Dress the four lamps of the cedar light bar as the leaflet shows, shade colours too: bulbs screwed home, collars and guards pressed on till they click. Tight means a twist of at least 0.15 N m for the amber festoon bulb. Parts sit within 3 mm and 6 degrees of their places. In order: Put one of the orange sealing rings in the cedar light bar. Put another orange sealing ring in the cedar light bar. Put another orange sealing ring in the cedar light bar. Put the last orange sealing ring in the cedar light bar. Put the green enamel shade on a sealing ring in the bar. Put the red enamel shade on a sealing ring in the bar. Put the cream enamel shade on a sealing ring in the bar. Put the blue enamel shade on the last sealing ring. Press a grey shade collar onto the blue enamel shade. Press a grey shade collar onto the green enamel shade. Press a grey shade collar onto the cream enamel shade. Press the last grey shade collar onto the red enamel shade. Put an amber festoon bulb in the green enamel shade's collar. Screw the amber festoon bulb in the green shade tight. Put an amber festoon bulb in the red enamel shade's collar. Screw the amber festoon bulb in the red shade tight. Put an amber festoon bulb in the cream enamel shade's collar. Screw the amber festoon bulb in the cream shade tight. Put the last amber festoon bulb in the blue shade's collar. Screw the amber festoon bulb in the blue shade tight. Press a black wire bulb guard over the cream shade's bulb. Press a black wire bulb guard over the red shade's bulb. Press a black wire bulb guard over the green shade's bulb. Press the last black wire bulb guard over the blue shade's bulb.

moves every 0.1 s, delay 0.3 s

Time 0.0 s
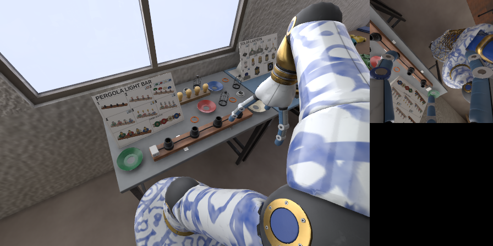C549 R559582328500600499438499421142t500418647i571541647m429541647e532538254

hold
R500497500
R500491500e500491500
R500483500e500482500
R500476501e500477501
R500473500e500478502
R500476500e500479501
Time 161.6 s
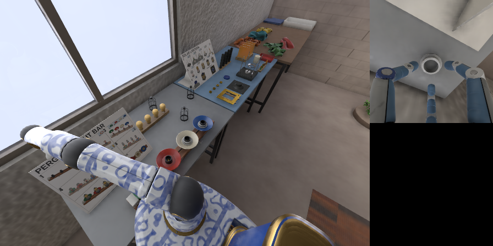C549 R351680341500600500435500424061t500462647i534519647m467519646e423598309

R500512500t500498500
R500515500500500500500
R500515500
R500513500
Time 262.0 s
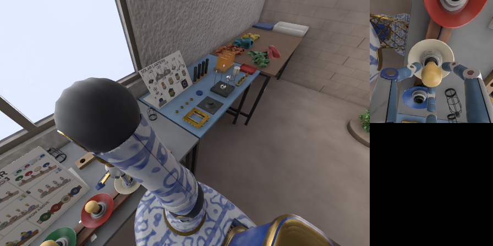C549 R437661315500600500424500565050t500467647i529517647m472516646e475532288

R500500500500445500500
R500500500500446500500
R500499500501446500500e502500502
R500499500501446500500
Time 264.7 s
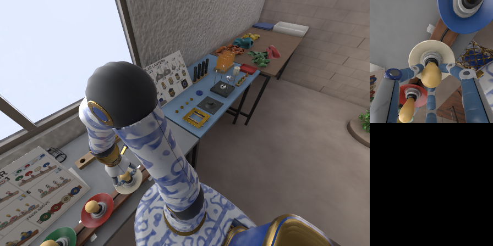C549 R437661315500600500575500434036t500474646i522513646m477513647e480532297

R501499500499552500500i489495495m511493495
R501499500499553500500t500509497i488494495m512492495
R500499500500553500500t500510496i486493494m514491493e497500491
R500499500500554500500t500511496i486493494m515491493
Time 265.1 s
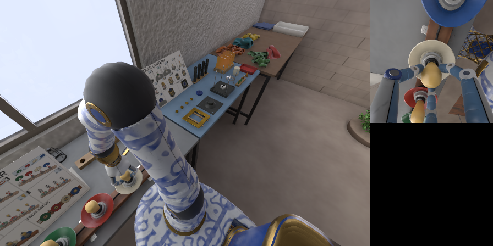C549 R437661315500600500542500409035t500474646i523512646m478513646e479532295

R500499500499554501500
R500499501499553501500
R500499500500553500500
R500499500500554500500
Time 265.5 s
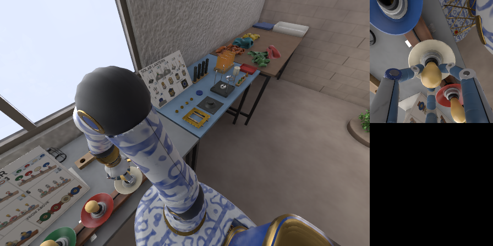C549 R437661315500600500464500407035t500475646i522512646m478513646e478532293

R500499500499554500500
R500499500499553501500
R500499500499553501500
R500499500500553501500
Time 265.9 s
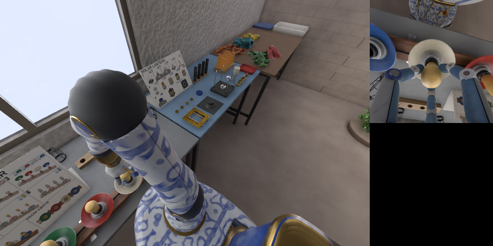C549 R437662315500600500408500461035t500475646i522512646m478513646e476532291

R500499500500553500500
R500499500499554500500e496500491
R500499501499554501500
R500499500500553501500i485494493m514490493
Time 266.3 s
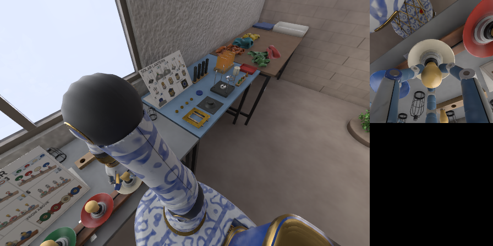C549 R437662315500600500407500538035t500475646i522512646m478513646e475532288

R500499500500553500500
R500499500500553500500
R500499501500553501500
R501499501500554501500
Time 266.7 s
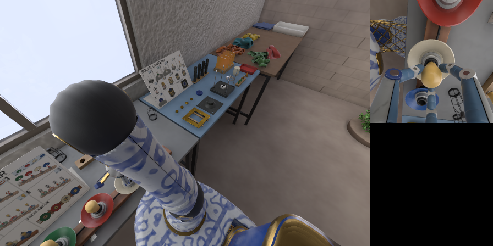C549 R437662315500600500462500593035t500475646i522512646m478513646e473533285

R501499500499554501500e494502488
R501499500499553500500
R501499500500553500500
R500499500500553500500
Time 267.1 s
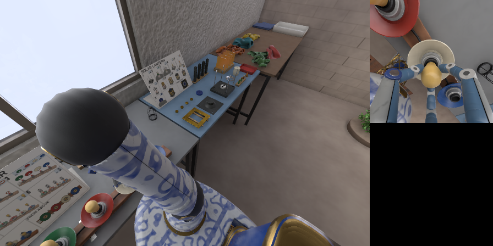C549 R437662316500600500540500592035t500475646i522512646m478512646e471534281

R501499500500553500500
R501499500500553500500
R501499500500553500500
R501499500500554500500
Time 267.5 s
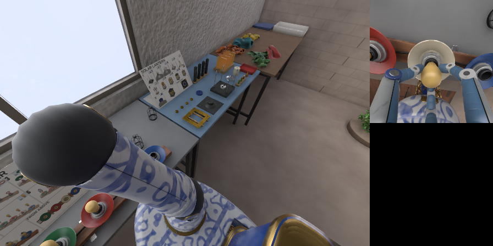C549 R437662315500600499593500536035t500475646i522512646m478512646e467536275

R501499500500554500500i483499494m512488493
R501498500500550500500i483501495m510485494
R500498500500532500500i482502495m508483494
Ri484501495m506480493
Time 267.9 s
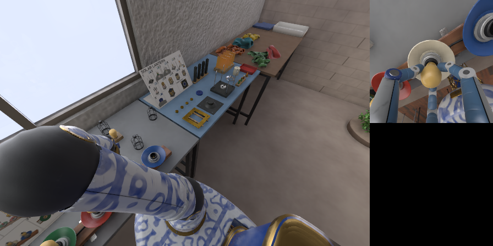C549 R437662315500600500591500458035t500474646i524508645m481516646e463539268

R500500500500494500500t500513495i486498495m504478494
hold
hold
Rt501512495i488497495
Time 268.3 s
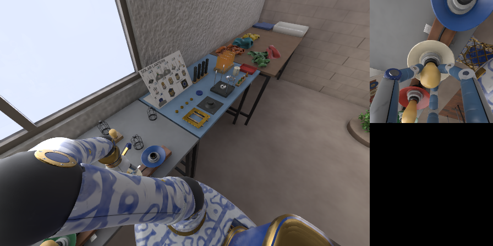C549 R437662315500600500570500429034t500473647i521512646m482517646e461541265

hold
R500499500t500507498i494498498m507492497
R500498500t500501500i499500500m501499500
R499497500t500499500i501501500m500501500
Rt500499500i501501500m499501500
Rt500498499i501501499m498500499
